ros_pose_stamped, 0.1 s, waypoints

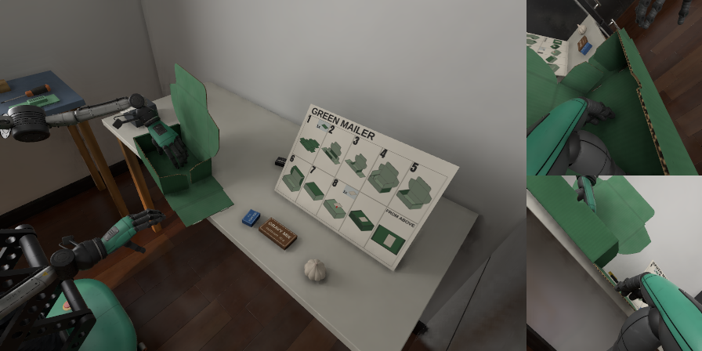R 402 -205 774, 69 -13 -71, 72 15 68, 96, tips 15 -12 123, 21 106 124, 4 106 125, -12 106 122, -28 103 103. L 613 11 815, 10 -1 -99, -4 100 -1, 96, tips 15 12 123, 21 -100 126, 4 -106 125, -13 -106 121, -28 -105 102. Base. Camera 255 -820 1477, 54 52 -66, 70 -71 1
right_pose: {position: {x: 0.4023, y: -0.2055, z: 0.7740}, orientation: {x: 0.619, y: 0.687, z: 0.200, w: 0.324}}
right_gripper: {position: 0.0960}
right_thumb: {thumb_x: 0.0147, thumb_y: -0.0123, thumb_z: 0.1227}
right_index: {index_x: 0.0209, index_y: 0.1056, index_z: 0.1242}
right_middle: {middle_x: 0.0039, middle_y: 0.1061, middle_z: 0.1255}
right_ring: {ring_x: -0.0124, ring_y: 0.1065, ring_z: 0.1220}
right_little: {little_x: -0.0280, little_y: 0.1033, little_z: 0.1028}
left_pose: {position: {x: 0.6131, y: 0.0113, z: 0.8154}, orientation: {x: -0.022, y: 0.998, z: -0.005, w: 0.052}}
left_gripper: {position: 0.0960}
left_thumb: {thumb_x: 0.0152, thumb_y: 0.0121, thumb_z: 0.1227}
left_index: {index_x: 0.0208, index_y: -0.0999, index_z: 0.1256}
left_middle: {middle_x: 0.0037, middle_y: -0.1064, middle_z: 0.1252}
left_ring: {ring_x: -0.0129, ring_y: -0.1063, ring_z: 0.1212}
left_little: {little_x: -0.0280, little_y: -0.1046, little_z: 0.1020}
base: {forward: 0.0000, left: 0.0000, turn_left: 0.000}

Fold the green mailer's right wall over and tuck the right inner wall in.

right_pose: {position: {x: 0.4153, y: -0.2058, z: 0.7392}, orientation: {x: 0.620, y: 0.691, z: 0.195, w: 0.316}}
right_thumb: {thumb_x: 0.0146, thumb_y: -0.0119, thumb_z: 0.1228}
right_index: {index_x: 0.0209, index_y: 0.1054, index_z: 0.1245}
right_middle: {middle_x: 0.0039, middle_y: 0.1062, middle_z: 0.1255}
right_ring: {ring_x: -0.0123, ring_y: 0.1065, ring_z: 0.1220}
right_little: {little_x: -0.0284, little_y: 0.1050, little_z: 0.1022}
left_pose: {position: {x: 0.6097, y: 0.0150, z: 0.7961}, orientation: {x: -0.016, y: 0.998, z: 0.028, w: 0.045}}
left_gripper: {position: 0.0856}
left_thumb: {thumb_x: 0.0149, thumb_y: 0.0123, thumb_z: 0.1230}
left_index: {index_x: 0.0241, index_y: -0.0911, index_z: 0.1276}
left_middle: {middle_x: 0.0046, middle_y: -0.1035, middle_z: 0.1262}
left_ring: {ring_x: -0.0129, ring_y: -0.1065, ring_z: 0.1212}
left_little: {little_x: -0.0280, little_y: -0.1048, little_z: 0.1021}
base: {forward: 0.0002, left: -0.0001, turn_left: 0.000}
